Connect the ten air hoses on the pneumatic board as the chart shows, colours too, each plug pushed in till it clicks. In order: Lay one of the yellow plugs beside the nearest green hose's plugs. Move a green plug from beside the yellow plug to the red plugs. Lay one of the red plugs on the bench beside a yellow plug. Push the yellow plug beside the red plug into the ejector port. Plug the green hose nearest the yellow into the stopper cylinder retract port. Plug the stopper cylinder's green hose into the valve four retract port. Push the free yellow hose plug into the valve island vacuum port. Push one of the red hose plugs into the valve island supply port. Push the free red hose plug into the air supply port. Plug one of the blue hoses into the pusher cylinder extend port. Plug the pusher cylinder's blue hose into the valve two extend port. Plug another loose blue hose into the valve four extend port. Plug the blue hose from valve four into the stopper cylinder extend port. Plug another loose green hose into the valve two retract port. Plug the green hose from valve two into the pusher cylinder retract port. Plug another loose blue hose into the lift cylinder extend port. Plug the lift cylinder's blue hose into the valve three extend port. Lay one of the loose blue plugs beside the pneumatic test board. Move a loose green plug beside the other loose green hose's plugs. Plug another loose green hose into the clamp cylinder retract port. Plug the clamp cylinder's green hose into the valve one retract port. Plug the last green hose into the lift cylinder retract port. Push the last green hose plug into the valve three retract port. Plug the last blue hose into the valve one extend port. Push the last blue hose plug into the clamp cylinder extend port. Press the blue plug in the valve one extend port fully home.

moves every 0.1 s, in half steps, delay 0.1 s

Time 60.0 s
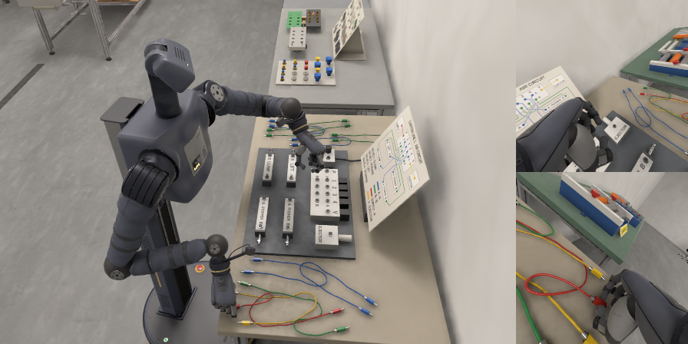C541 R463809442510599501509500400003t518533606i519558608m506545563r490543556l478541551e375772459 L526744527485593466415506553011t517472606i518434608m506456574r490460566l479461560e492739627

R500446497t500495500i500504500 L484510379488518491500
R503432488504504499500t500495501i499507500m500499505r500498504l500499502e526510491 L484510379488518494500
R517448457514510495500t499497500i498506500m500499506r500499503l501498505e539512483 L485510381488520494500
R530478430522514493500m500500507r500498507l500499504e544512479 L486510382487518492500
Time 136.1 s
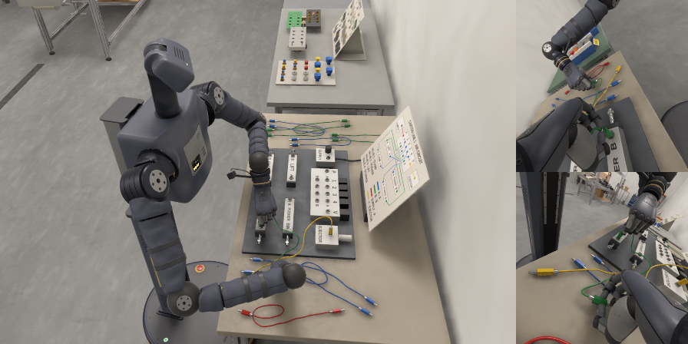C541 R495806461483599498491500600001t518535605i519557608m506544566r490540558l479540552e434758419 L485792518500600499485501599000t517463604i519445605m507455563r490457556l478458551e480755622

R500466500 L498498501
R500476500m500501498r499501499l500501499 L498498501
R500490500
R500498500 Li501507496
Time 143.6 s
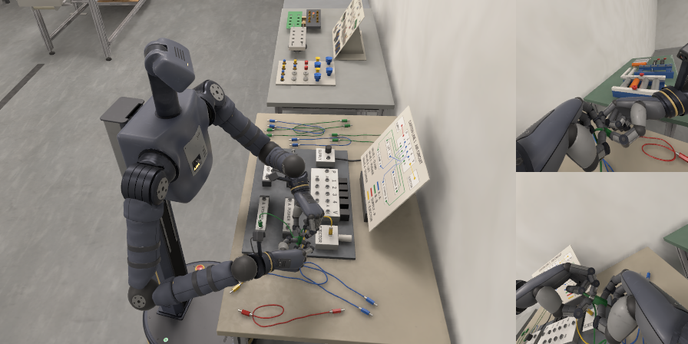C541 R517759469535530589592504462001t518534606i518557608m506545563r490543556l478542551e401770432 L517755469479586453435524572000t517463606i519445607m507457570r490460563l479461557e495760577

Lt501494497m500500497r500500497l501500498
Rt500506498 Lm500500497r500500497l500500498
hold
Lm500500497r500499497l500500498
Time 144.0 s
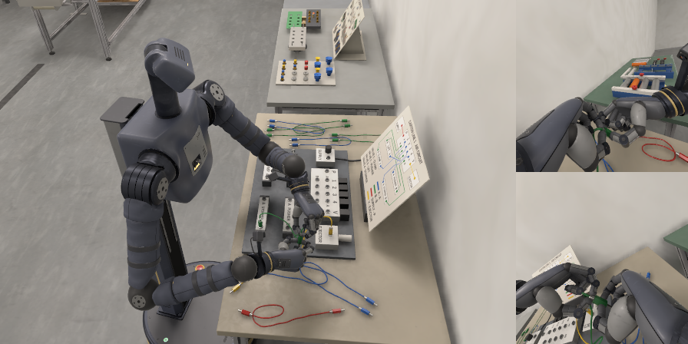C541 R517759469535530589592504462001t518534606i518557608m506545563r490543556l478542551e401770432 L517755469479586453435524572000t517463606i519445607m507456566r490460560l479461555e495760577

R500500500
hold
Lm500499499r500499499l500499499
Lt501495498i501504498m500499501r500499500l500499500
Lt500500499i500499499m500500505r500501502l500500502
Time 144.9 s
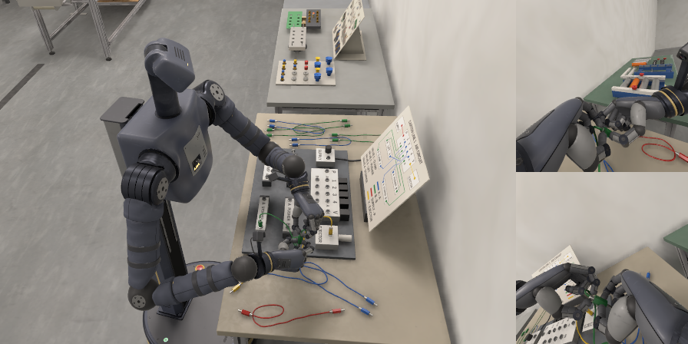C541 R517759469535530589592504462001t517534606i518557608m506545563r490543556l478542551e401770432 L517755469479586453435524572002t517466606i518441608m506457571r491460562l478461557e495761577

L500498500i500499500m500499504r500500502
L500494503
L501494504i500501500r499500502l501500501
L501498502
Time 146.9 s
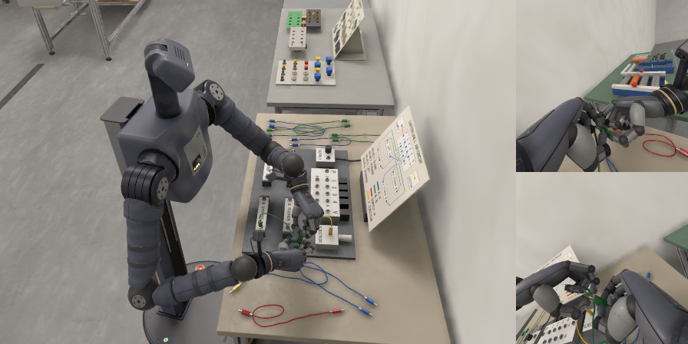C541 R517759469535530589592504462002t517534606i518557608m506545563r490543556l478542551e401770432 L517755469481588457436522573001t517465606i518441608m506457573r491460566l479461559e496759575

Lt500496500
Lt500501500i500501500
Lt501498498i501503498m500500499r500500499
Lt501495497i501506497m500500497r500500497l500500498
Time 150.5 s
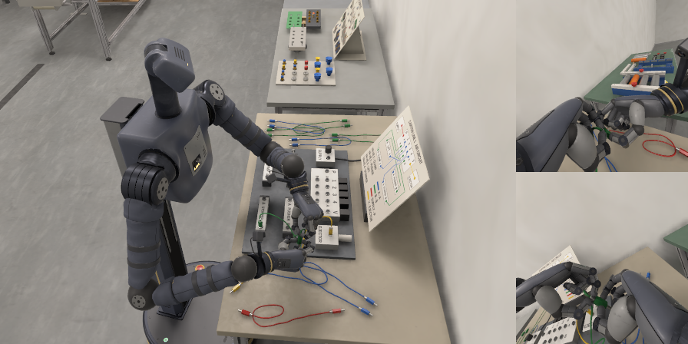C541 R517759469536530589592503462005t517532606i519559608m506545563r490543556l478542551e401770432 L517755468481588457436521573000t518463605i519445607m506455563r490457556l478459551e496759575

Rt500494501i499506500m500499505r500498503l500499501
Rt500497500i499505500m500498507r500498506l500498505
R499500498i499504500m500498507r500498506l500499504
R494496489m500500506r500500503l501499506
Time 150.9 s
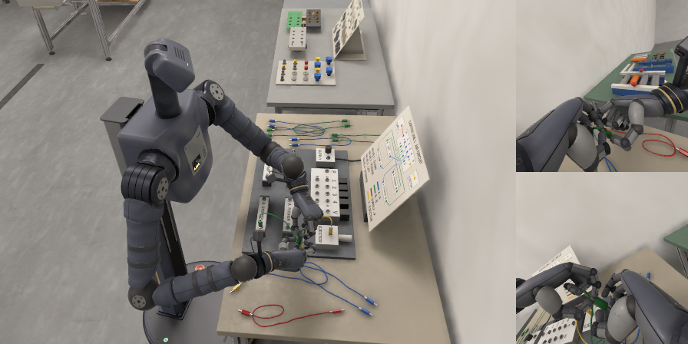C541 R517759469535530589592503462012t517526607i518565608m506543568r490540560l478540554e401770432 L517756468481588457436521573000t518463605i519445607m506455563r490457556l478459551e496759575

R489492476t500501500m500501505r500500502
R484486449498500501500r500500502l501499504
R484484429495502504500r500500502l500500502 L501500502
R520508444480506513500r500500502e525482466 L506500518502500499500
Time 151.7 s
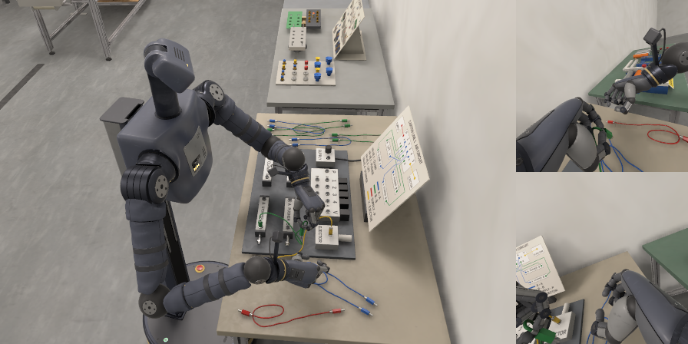C541 R528767455534558574587509452013t517527607i518567608m506544574r490540566l479539560e412766423 L520756480483591461435520574000t518463605i519445607m506455563r490457556l478459551e497758583

R594560504457514535500 L530504615515500493500
R592562505458514537500 L530504618515500493500
R588564506456514538500 L532506619515500493500
R574564512455514540500 L532506619515502493500
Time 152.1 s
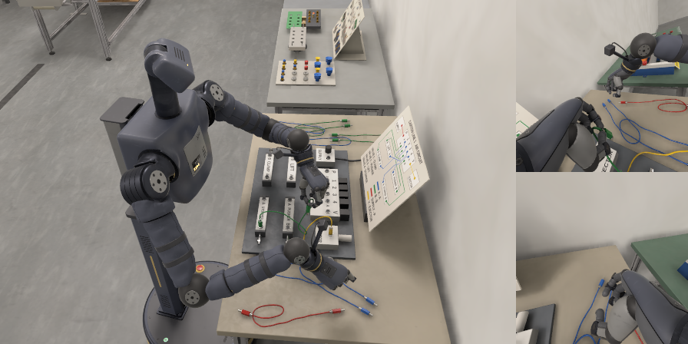C541 R548781454521585549578515440013t517527607i518567608m506544574r490540566l479539560e439763429 L527757506488595471436515575000t518463605i519445607m506455563r490457556l478459551e496753604

R558562514455514540500 L532504619515502493500
R529556515455514540500 L531506620514500495500
R497550515455514537500 L531510617514500495500
R449538516459512529500 L527534605514502495500
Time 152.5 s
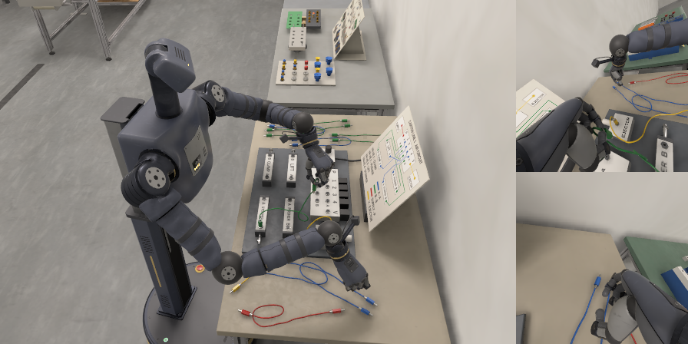C541 R557795455496598517567515427013t517527607i518567608m506544574r490540566l479539560e462755441 L534759532493598481437510577000t518463605i519445607m506455563r490457556l478459551e491743625

R408526515466508521500 L523564586512502496500
R382512510477504513500e442540476 L514584558508500497500
R371500505486502505500e423542458 L509588531505500496500
R367494500493498500500 L502576513
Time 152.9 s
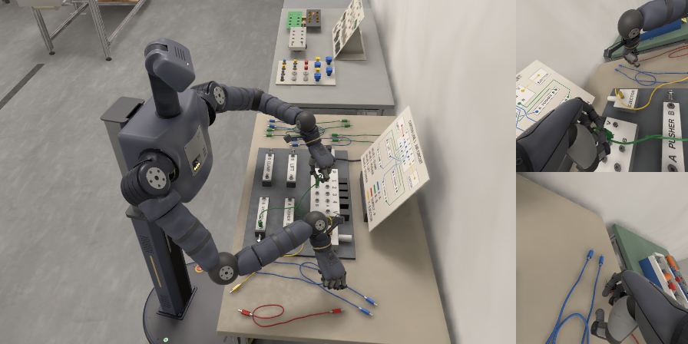C541 R536799457484599496561506421013t517527607i518567608m506544574r490540566l479539560e459759443 L539773549495599488438507578000t518463605i519445607m506455563r490457556l478459551e481737638

R367490500499496498500 L500554503
R367486500502494496500 L500528500
R369484499504494495500e394514447 L500510500
R368484498505492494500e392502447
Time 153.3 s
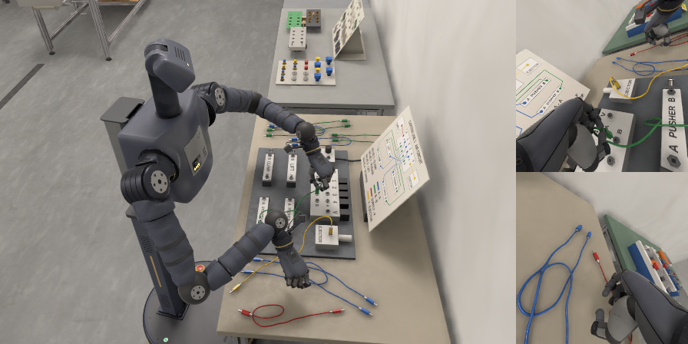C541 R508796457488599494564503423013t517527607i518567608m506544574r490540566l479539560e438766433 L539783550496599489438506578000t518463605i519445607m506455563r490457556l478459551e478740638

R368488498507492492500e386494449
R368492498507492492500e380482448
R369498499504492492500e378468449
R380512501505492494500e384456453
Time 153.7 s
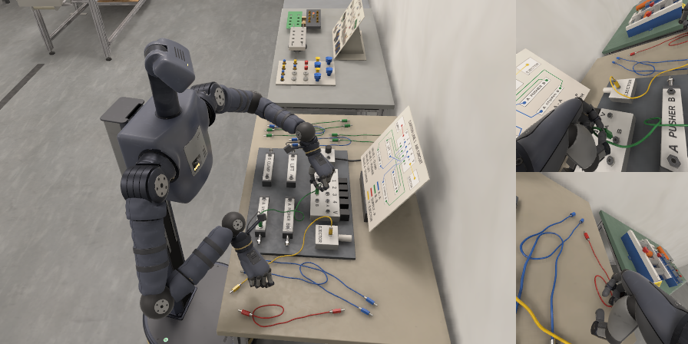C541 R480794456495600497568501427013t517527607i518567608m506544574r490540566l479539560e413765421 L539783550496599489438506578000t518463605i519445607m506455563r490457556l478459551e478741638

R397526500505494494500e399448459
R432534499
R464536499502498499500
R487526500
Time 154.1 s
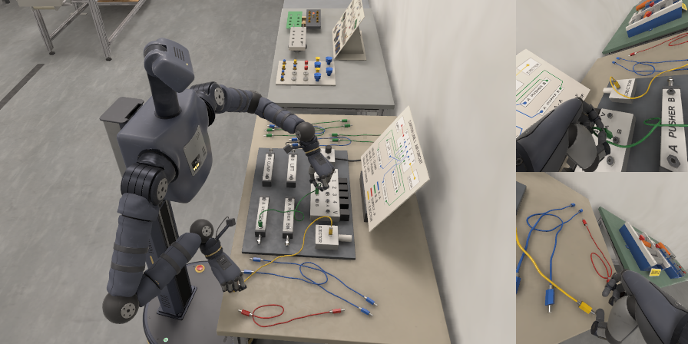C541 R461800456500600499571500429013t517527607i518567608m506544574r490540566l479539560e392755413 L539783550496599489438507578000t518463605i519445607m506455563r490457556l478459551e478740638

R496510501 L500500500
hold
hold
hold
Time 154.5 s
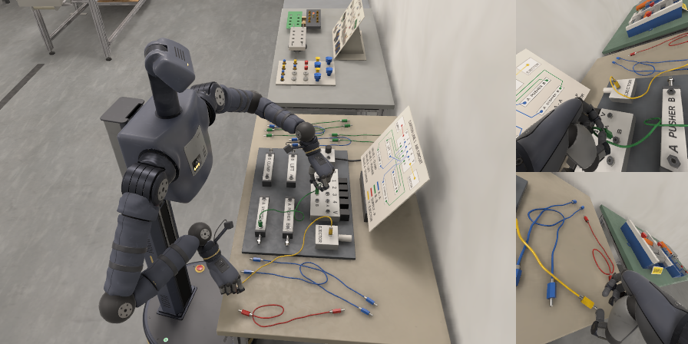C541 R460802456500600500571500430013t517527607i518567608m506544574r490540566l479539560e390754413 L539783550496599489438507578000t518463605i519445607m506455563r490457556l478459551e478740638

hold
hold
R510516507502504499500 L500512500503500498500
R515534513502506499500 L500524500505498494500
R511536512 L502524499
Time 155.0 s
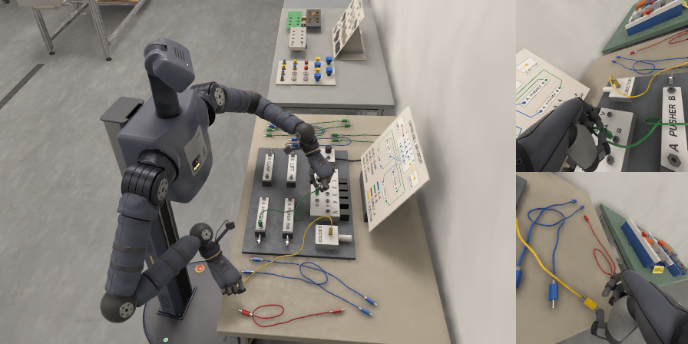C541 R462804458500600500570500428013t517527607i518567608m506544574r490540566l479539560e390755414 L539785550498599490438506578000t518463605i519445607m506455563r490457556l478459551e478741637

R504528502 L500518500
R500520500 L500512500
R500512500 L499508498
L499508498
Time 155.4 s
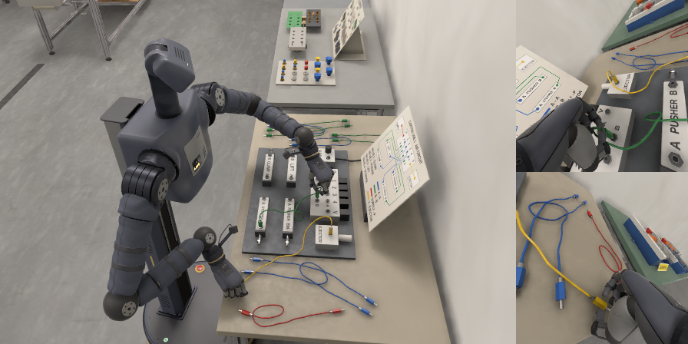C541 R463810458500600500569500428013t517527607i518567608m506544574r490540566l479539560e390758417 L539788550499600491437506578000t518463605i519445607m506455563r490457556l478459551e477742637

L500512500
L498514501
L498514501
R500500500 L500514503
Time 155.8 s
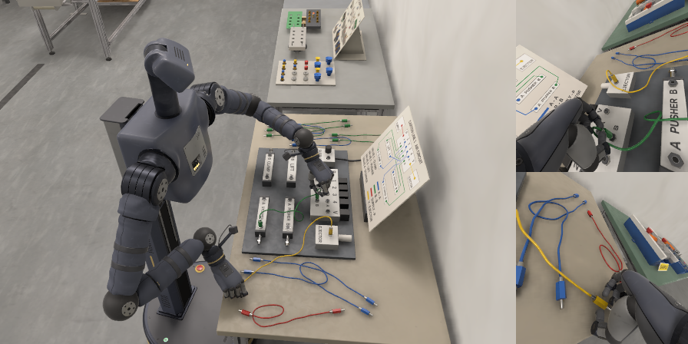C541 R463810458500600500569500428013t517527607i518567608m506544574r490540566l479539560e390758417 L539790550499600490437507578000t518463605i519445607m506455563r490457556l478459551e476743636

hold
hold
hold
Rt500505500i500495500 L498514501t501493497i502507496r499500500
L497520502t501492497
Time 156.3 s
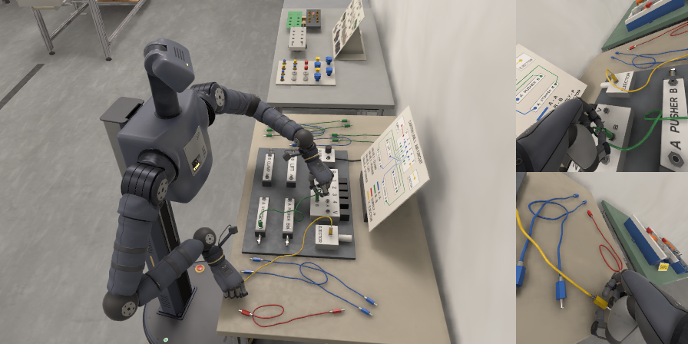C541 R463810458500600500569500428013t517527607i518567608m506544574r490540566l479539560e390758417 L539790550499600491437507578000t518463605i519445607m506455563r490457556l478459551e476743636

Ri500495500 L498526504i501508497
Ri501495500 L498530504
Ri501495500 L495534504
Rt501502500i501495500 L498530504
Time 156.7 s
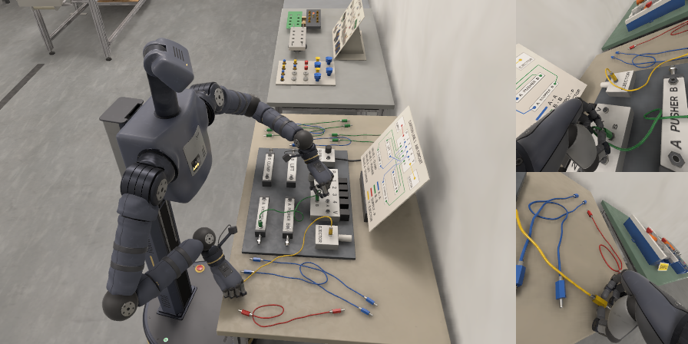C541 R462810458500600500569500428005t517532607i518561608m506544574r490540566l479539560e390758417 L539792550500600490437508578000t518463604i519444607m506455563r490457556l478459551e476744636

Rt501499499i500499499
Rt500503497i500497497m500500498r500500498l500500499 L499530506
Rt501507496i501494496m500500497r500500497l501500497 L498530507
Ri501493497m500500497r500500497
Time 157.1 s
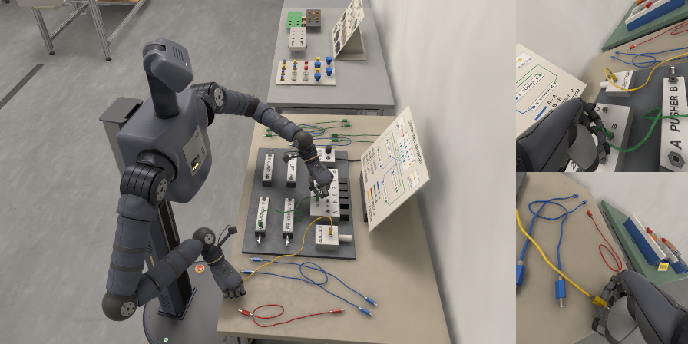C541 R462810458500600500569500428004t518532606i518558607m506544574r490540566l479539559e390758417 L540792550500599490437508578000t518463604i519445606m506455563r490457556l478459551e476744636

Rt501507497i502492497m500500497r500500497l501501497 L496530505
R503498500t500506498i501494497m500500497r500500497 L495530504
R503492500i501493497m500500497r500500497l500500498 L497530502
R503486500t500507497i501492496m500500497r500500497l500500498 L498528504
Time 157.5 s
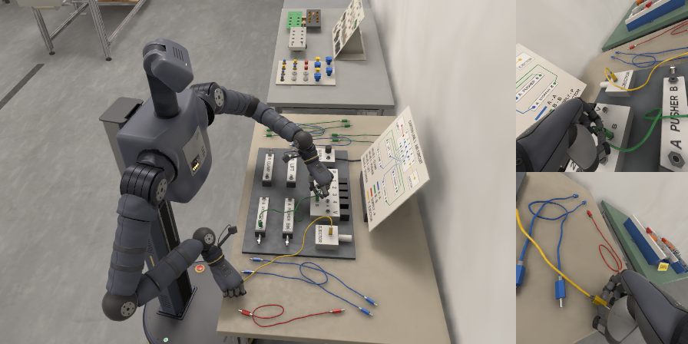C541 R462810458500600500569500428001t518534605i519558608m506544569r490540562l479540556e390758417 L540792550501599490437508577000t518463604i519445606m506455563r490457556l478459551e476744636

R504474499t500508497i501491496m500500497l500500498 L498520504
R504466499i502491495m500500497r500501497l500501498 L497512502
R503464500 L498504501
R501466502m500501498l500501498e511498494 L498498501
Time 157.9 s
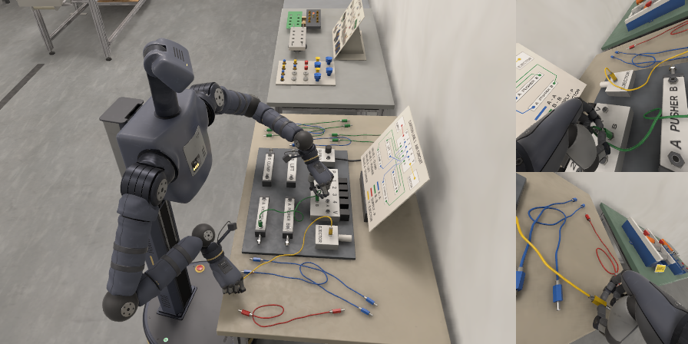C541 R462805458500600500569500428001t517534606i518557608m506544566r490540558l479540553e390758416 L539792550500600490437507578000t518463604i519445607m506455563r490457556l478459551e476744636

R500478500 L498498501
R500490500t501508496m500501498r499501499l500501499
hold
Lt501492496i502509495
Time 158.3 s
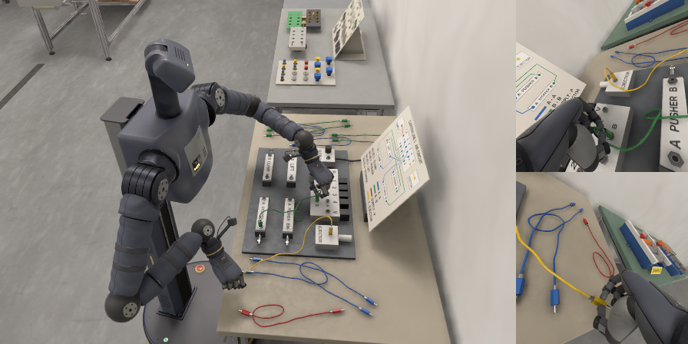C541 R463800458500600500569500428002t517534606i519557608m506545563r490541557l478541551e392758415 L539792550499600491437506578000t518463606i519445608m506455563r490457556l478459551e476744636

Rr500502499
hold
R503498500
R517492499509496496500 Lt500497499i500503497m500500503r500501502l501501501
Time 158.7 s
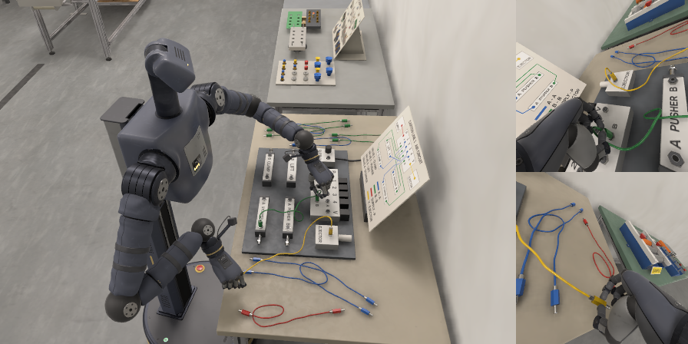C541 R463800458500600500569500428002t518534606i519557608m506545562r490543556l478542551e392758415 L539792550499600491437506578000t518463606i520445608m506455563r490457556l478459551e476744636

R537482499520490490500 Lt500500499i499500499m500501506r500501503l501501503
R562468498532484486500 L498496501t499509499i498487500m500501510r500502508l501502507
R582458498542482483500 L500492500t499509501i499495500m500501508r500501505l500501505
R594450499549480482500 L502486499t499511502i498488500m500500506
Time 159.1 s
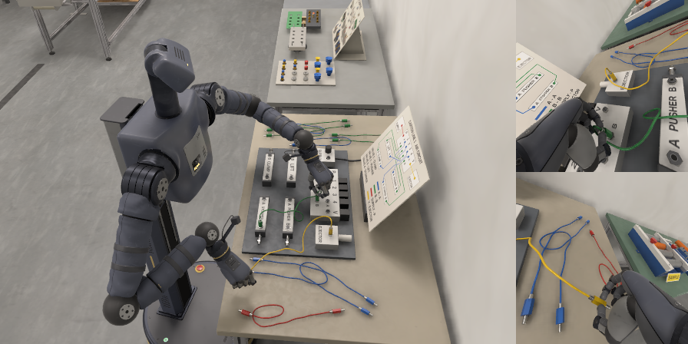C541 R473795459507598518575507435002t518534606i519557608m506545562r490543556l478542551e393753410 L539791550499600491437506578005t517467605i518438608m507457571r490459562l479461556e476744636

R598446501553482480500e522446453 L502482499t499514502i498486500m499499504r500500502l500500502
R597442502556484478500 L500478500t498516508i498479511m500499502
R594436501556488475500 L498474501t498516514i498485515m500499500r500500502
R588428506553492470500 L500468500t499513514i500492512m500500499r500500502l501500501
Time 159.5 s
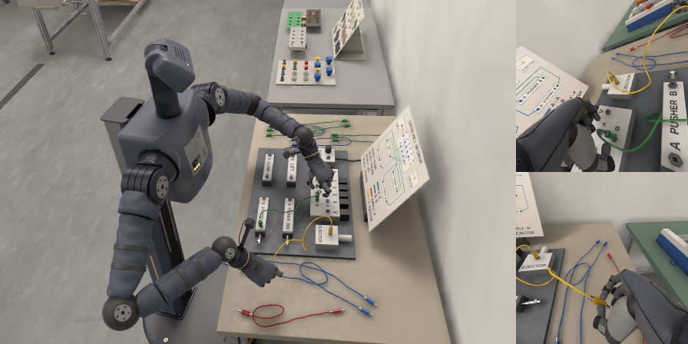C541 R494782461515582555585518450002t517534606i519557608m506545562r490543556l478542551e398743401 L539787550499600491437506578032t516485612i515418616m506456575r490459564l478461558e477742637

R581426514547494466500 L500464500i500495505l501500501
R571430521542496463500 L500460500
R559436525535498463500 L500456500t500501501
R544450522525498471500 L500452500
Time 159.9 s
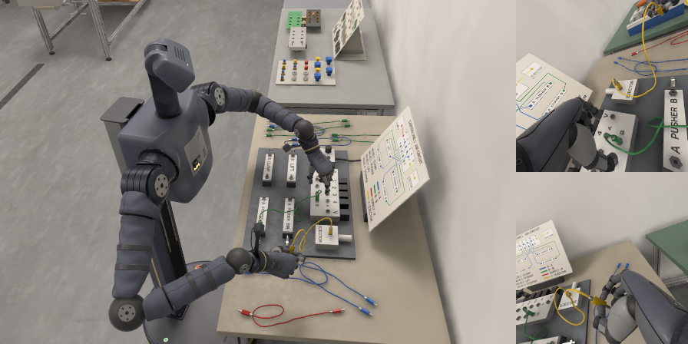C541 R510768465527557578590513459002t517534606i519557608m506545562r490543556l478542551e402743401 L539780550499600491437507578046t515495623i515411624m506456574r490459566l479461559e478740638

R529466515517498479500 L497450492t500501500
R513484508 L488442454494500502500
R502496503503500498500 L478438411488500504500
L472450391486500505500
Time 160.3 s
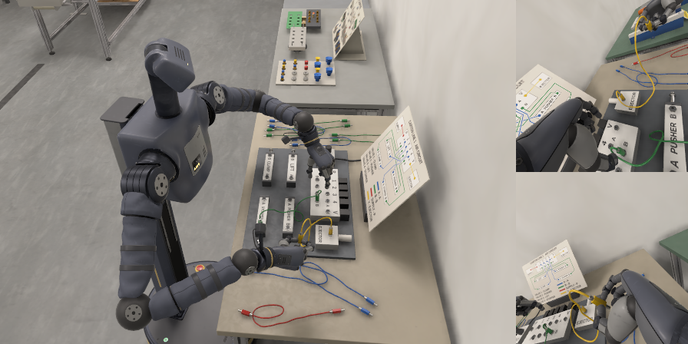C541 R517759469534541585592504461002t517534606i519557608m506545562r490543556l478542551e405747403 L538767543498599488437508577047t515496623i515411624m506456574r490459566l479461559e482738636

L470464385485500507500t500499498i500503495
Rt502508497i501490494 L470472385485500507500t501493492i501512484
L470472387485500504500t501489484i501511485
L470472387485500504500t501489486i501510490
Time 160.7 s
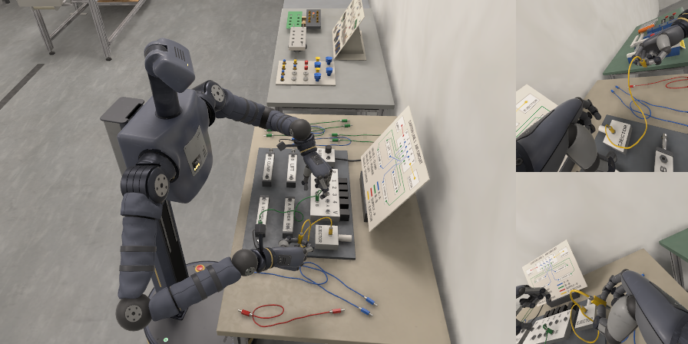C541 R517759469534541585592504461002t518534606i519557608m506545562r490543556l478542551e405747403 L531759518494597477437514576037t516491618i516421613m506456574r490459566l479461559e492748619

L468472386484500505500t500490491i501509497
L468472386485500507500t501491497i501508500
L471474389486500505500t501490499
L473474398487500502500t500495500i500501500
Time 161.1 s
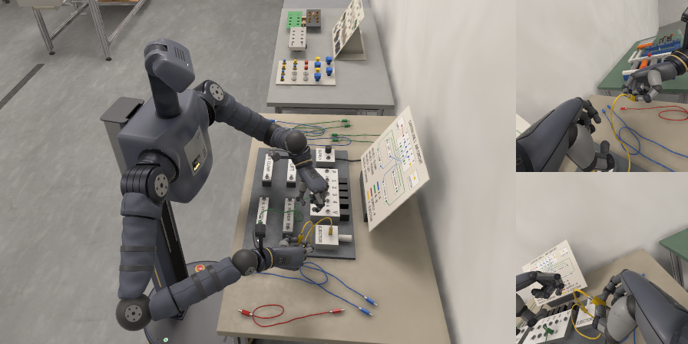C541 R517759469534541585592504461002t519534607i519557608m506545562r490543556l478542551e405747403 L524753493490594467436519574019t517478606i517431608m506456574r490459566l479461559e498754597

L476478413487500502500t499502500i500503499m500500499r500500499
R500498500 L482484433490500503500t500502500i500503500m500501500r500501500
L488488454494500502500t500498500
L493494478496500501500t501496500m500500501
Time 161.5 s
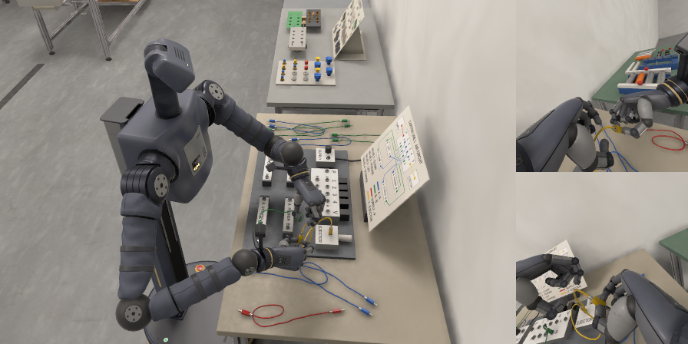C541 R517759468534541585592504461002t519534607i519557608m506545562r490543556l478542551e405747403 L520749476488591460436523573016t517476606i517433608m506456574r490459566l479461559e500756580

Lt500499499i500502499m500499500
Lt501497499i501505498m500499498r500499498l500500499
Lt500500499i500501500m500499500r500499500l500500501
Lt500497499i500503499m500500499r500500499l500500499
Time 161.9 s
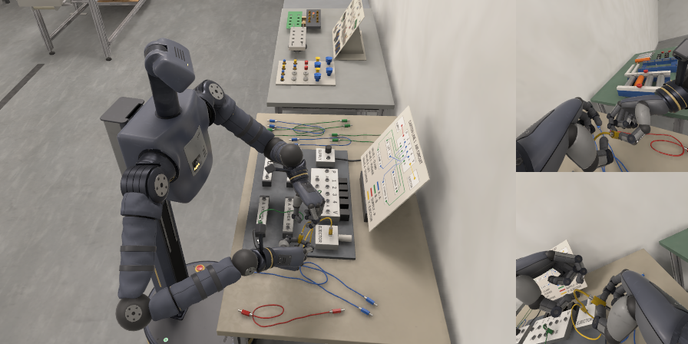C541 R517759468534541585592504461002t519534607i519557608m506545562r490543556l478542551e405747403 L519748473487590458435524572011t517472606i518437607m506456573r490460565l479461559e500756577

Lt500500501i500497501m500500501r500500501l500500501
hold
Lr500500501
hold
Rt500508496
L499500498
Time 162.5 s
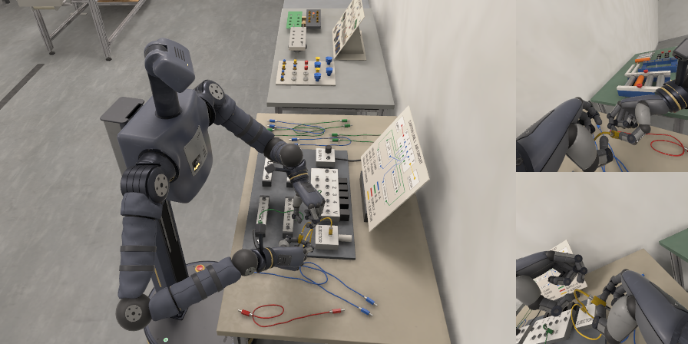C541 R517759468534541585592504461002t519534607i519557608m506545562r490543556l478542551e405747403 L519748473487590458435524572011t517472606i518434608m506456574r490460566l478461560e500756577

L499506496498502504500
L498514491497506510500
L498522487497506512500
L496528485497504510500t500496500i500504500
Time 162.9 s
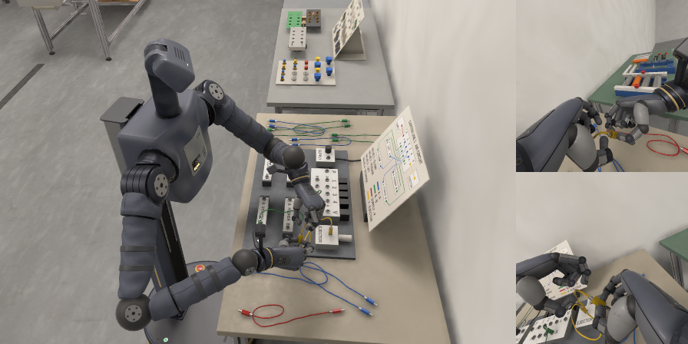C541 R517759468534541585592504461002t518534606i519557608m506545562r490543556l478542551e405747403 L519750472482589458436522574012t517472606i518434608m506456574r490460566l478461560e499756577

L493524488t500498499i500502499l500500499
L494516492500502503500t500497500i500503500
L496508495t500500499i500502499
Lt500497499i500504499m500500498r500500498l501500498
